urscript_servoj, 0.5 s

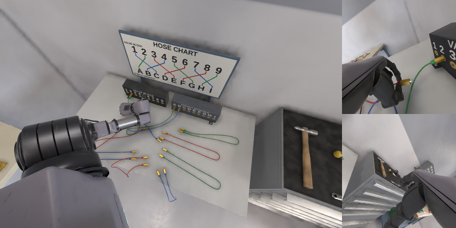R joints -25 15 140 0 -50 0, 406 -311 295, 48 -16 -86, 87 20 44, 96, tips 15 -12 123, 26 105 124, 5 106 125, -16 106 122, -40 102 103. L joints -20 32 83 -3 -100 149, 157 612 53, -7 26 -96, 80 -56 -21, 0, tips 14 -36 108, 21 -54 110, 5 -45 63, -12 -43 56, -28 -41 51. Torso joints 601. Base. Head 62 62. Camera 190 57 896, 22 41 -88, 88 -47 0
servoj([-0.4343, 0.2579, 2.4423, -0.0049, -0.8742, -0.0016]) # right
rq_move(0) # right
set_thumb([0.015, -0.012, 0.123]) # right
set_index([0.026, 0.105, 0.124]) # right
set_middle([0.005, 0.106, 0.125]) # right
set_ring([-0.016, 0.106, 0.122]) # right
set_little([-0.040, 0.102, 0.103]) # right
servoj([-0.3510, 0.5555, 1.4553, -0.0494, -1.7477, 2.5981]) # left
rq_move(255) # left
set_thumb([0.014, -0.036, 0.108]) # left
set_index([0.021, -0.054, 0.110]) # left
set_middle([0.005, -0.045, 0.063]) # left
set_ring([-0.012, -0.043, 0.056]) # left
set_little([-0.028, -0.041, 0.051]) # left
set_torso([0.601])
set_base([0.000, 0.000, 0.0000])
set_head([1.0781, 1.0833])

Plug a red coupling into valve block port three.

servoj([-0.0641, 0.5587, 1.0681, -0.0659, -1.6717, 2.5551]) # left
set_thumb([0.018, -0.049, 0.101]) # left
set_index([0.021, -0.042, 0.102]) # left
